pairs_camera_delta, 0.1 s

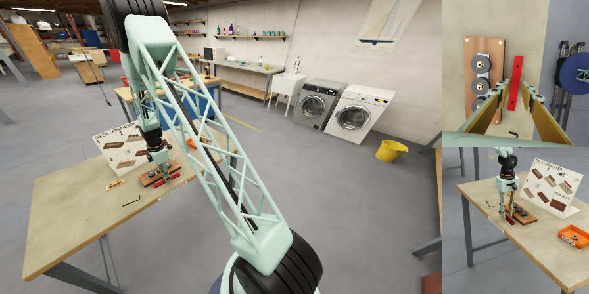R -351 191 945, 0 79 61, 62 48 -62, 36. Base. Camera 769, 0 -79 -61

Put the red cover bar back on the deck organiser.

position x=+0 y=+7 z=+6 rotation rx=+0.1 ry=+0.0 rz=+0.1 | base forward=+0 left=+0 turn_left=+0.0
